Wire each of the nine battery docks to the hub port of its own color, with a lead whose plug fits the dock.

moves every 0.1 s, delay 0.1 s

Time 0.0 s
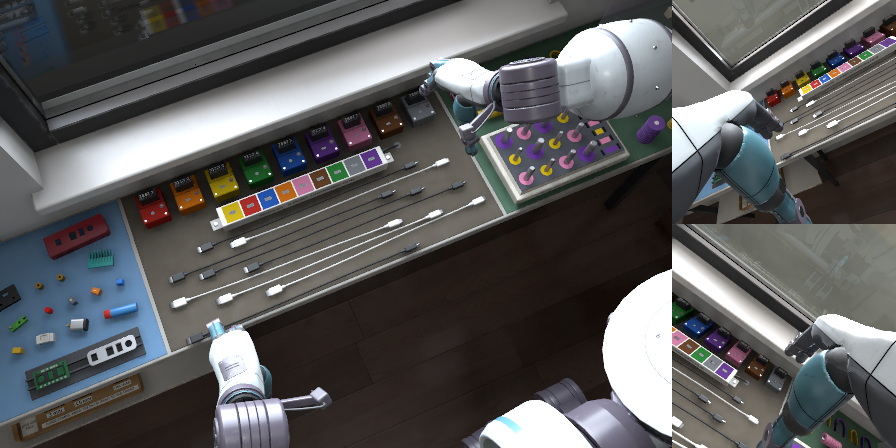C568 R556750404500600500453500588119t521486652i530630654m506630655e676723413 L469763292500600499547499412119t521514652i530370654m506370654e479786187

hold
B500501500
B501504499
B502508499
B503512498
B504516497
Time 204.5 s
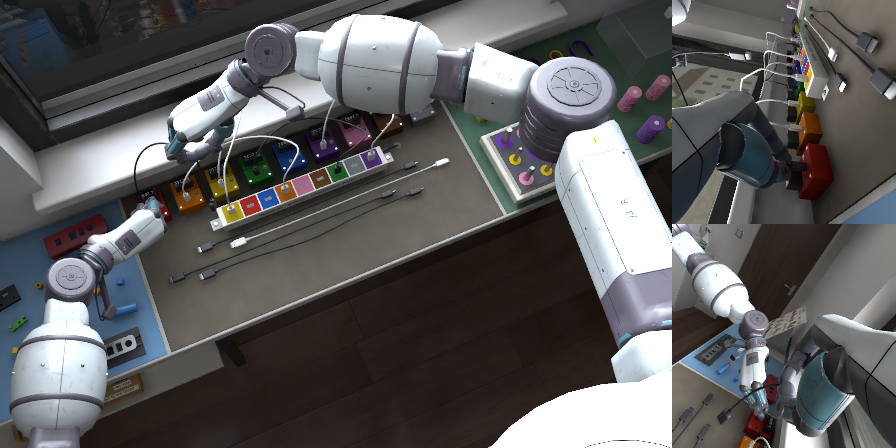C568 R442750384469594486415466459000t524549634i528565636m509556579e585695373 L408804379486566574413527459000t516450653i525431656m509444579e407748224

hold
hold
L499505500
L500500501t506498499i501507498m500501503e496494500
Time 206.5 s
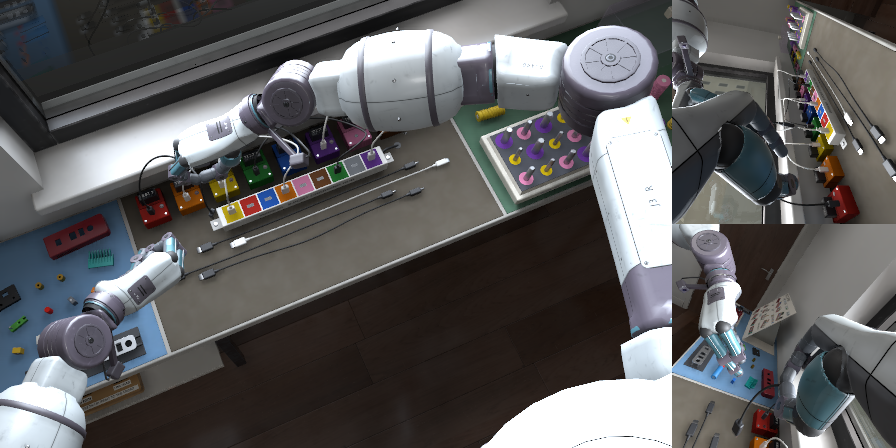C568 R445751372467594493408466480000t524549634i528565636m509556579e594682375 L425774346479566572411518458014t522466653i523418655m509446593e391711193

R505501476499511500500 L531481475500501501500
R504502478499508500500 L528487480
R505503482500508499500 L527489483
R506503485500509499500 L530491483499500500500e503500489
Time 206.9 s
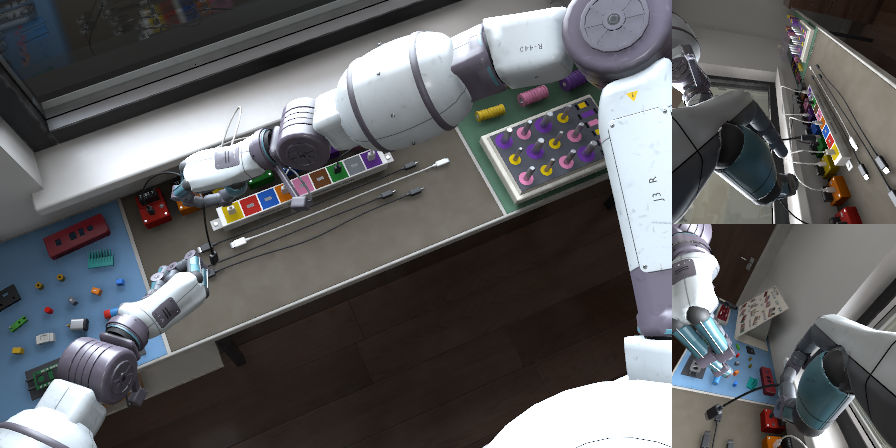C568 R448752362466594497406465494000t524549634i528565636m509556579e587652371 L438766335479565573410516459014t522466653i523418655m509446593e389699186

R506500485501510499500e455442466 L535490482
R506503485500508499500e466463474 L534493483
R505504489500506499500e476477482 L527494488
R502500495501504499500e487487489 L515496495
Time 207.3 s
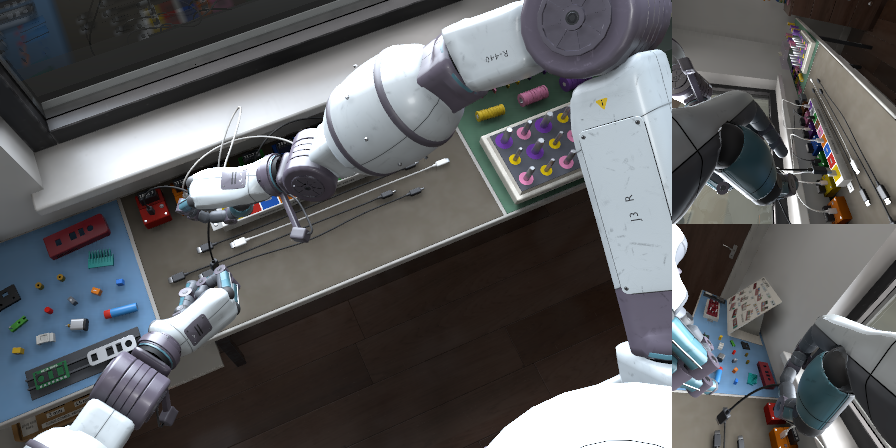C568 R450752356466594502406466506000t524549634i528565636m509556579e569627359 L451762328478566572410516459014t522466653i523418655m509446593e391700182

Re494494495
hold
hold
hold
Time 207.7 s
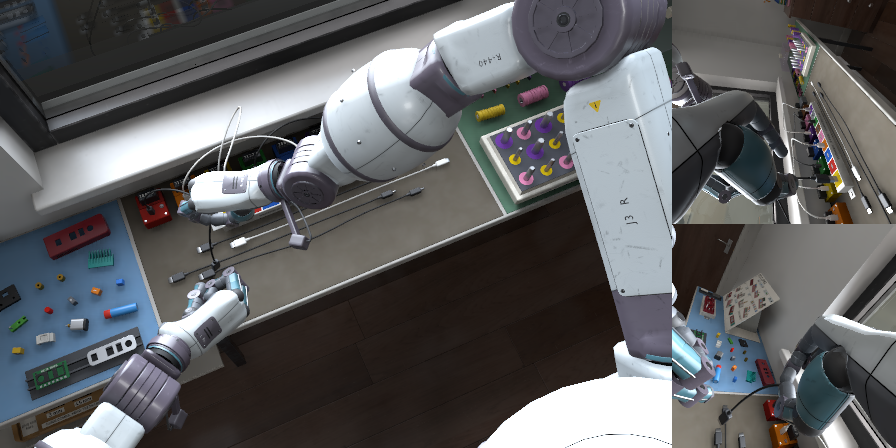C568 R450752356467594503406466509000t524549634i528565636m509556579e566624356 L454761328478566572410516459014t522466653i523418655m509446593e391701181

R500500499 L501500499
R501501499
R502501498
R502501498
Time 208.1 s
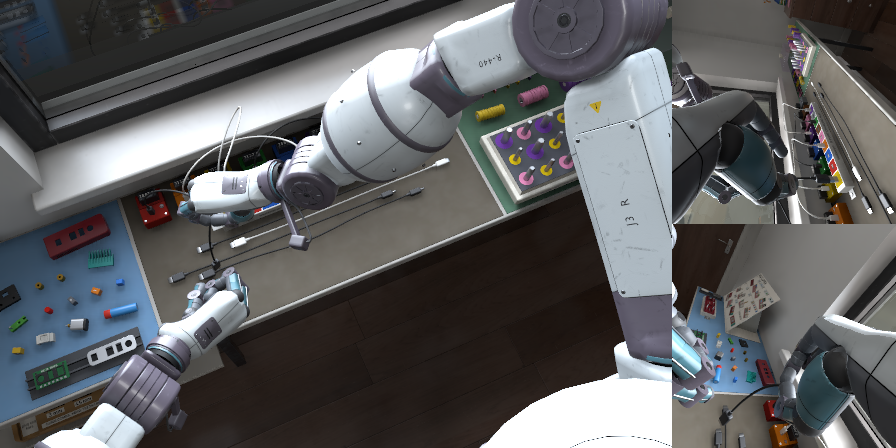C568 R451752355467594504406466508000t524549634i528565636m509556579e566624356 L454761327478566572410516459014t522466653i523418655m509446593e391701181

hold
hold
hold
hold
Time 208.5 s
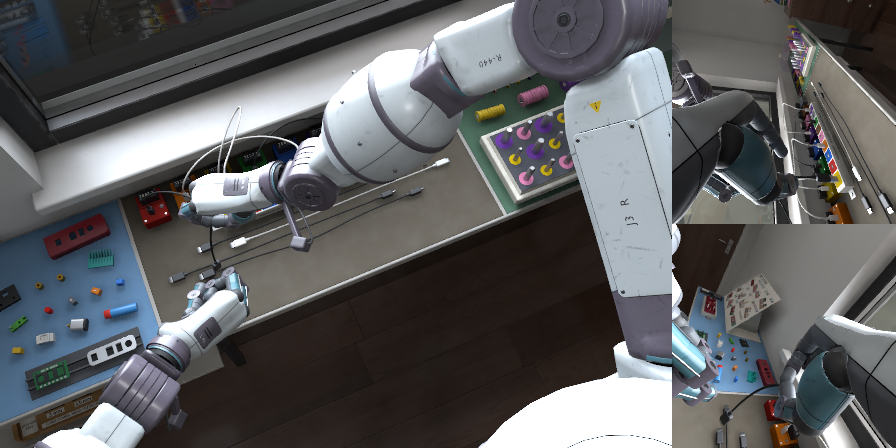C568 R451752355467594504406467508000t524549634i528565636m509556579e566624356 L454761327479566572410516459014t522466653i523418655m509446593e391701181

hold
L501504503499497501500
L502508507499494502500
L503511511499490502500
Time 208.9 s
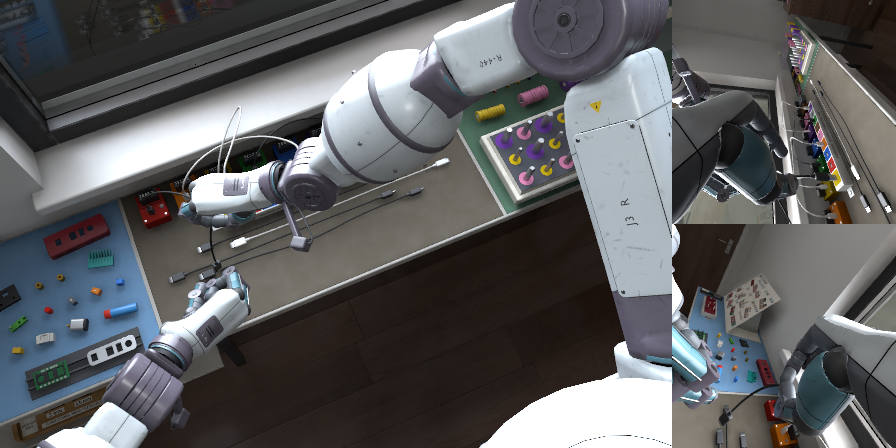C568 R451752355467594504406467508000t524549634i528565636m509556579e566624356 L454762328476566571411515456014t522466653i523418655m509446593e391703181

L503512513498488502500
L503513514498486503500
L503513514498486503500
L503513514498486503500
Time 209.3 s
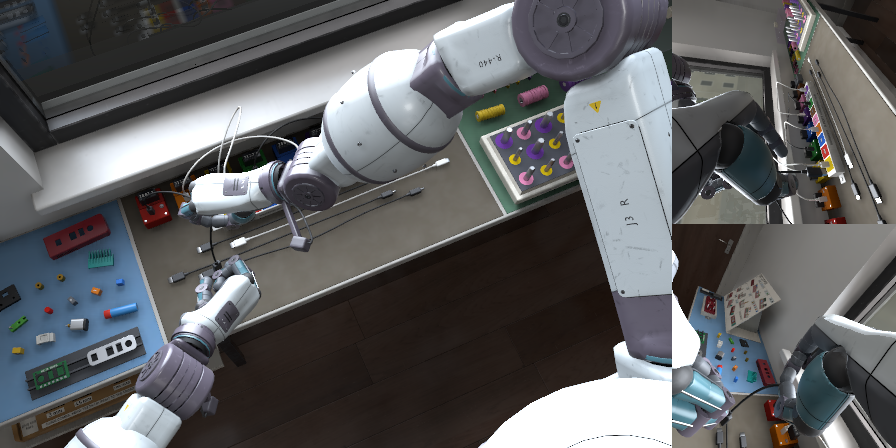C568 R451752355467594504406467508000t524549634i528565636m509556579e566624356 L454768333462567564420511441014t522466653i523418655m509446593e396723186

L503512514499487503500
L502510511499489503500
L502508508499492502500
hold
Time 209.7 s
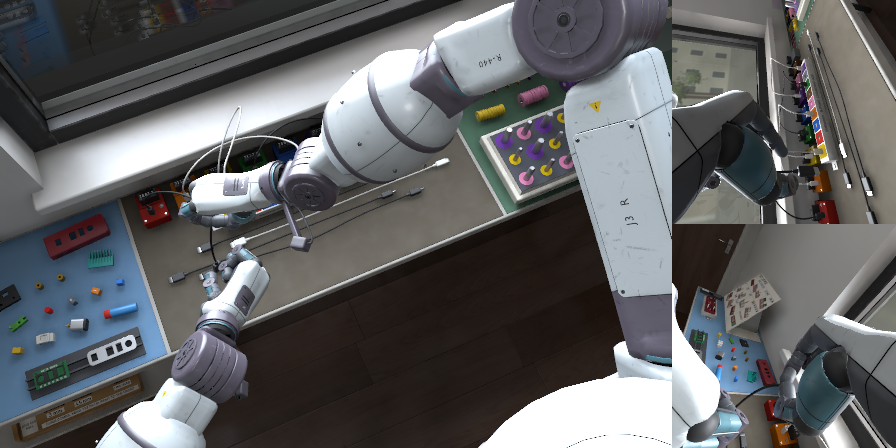C568 R451752355467594503406467508000t524549634i528565636m509556579e566624356 L455772338449567555431507428014t522466653i523418655m509446593e406744193

hold
L500500500
hold
L499501501t500499500
L495502504t500495500i501504500
